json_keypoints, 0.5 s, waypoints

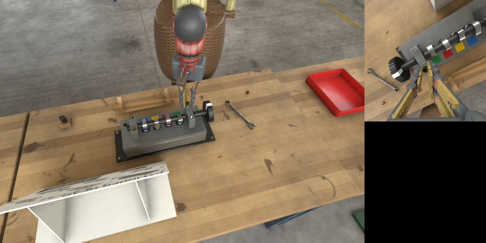R 550 57 155, 1 0 -100, -9 -100 0, 12. Base. Camera 1026 107 705, -57 -8 -82, -14 99 -1
{"arm": {"points": [548.7, 57.5, 274.7, 551.8, 73.1, 154.7, 548.8, 41.2, 154.7]}, "base": [0.0, 0.0, 0.000]}

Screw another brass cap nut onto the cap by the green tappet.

{"arm": {"points": [548.9, 56.8, 269.8, 550.9, 66.5, 149.8, 549.0, 46.5, 149.8]}}
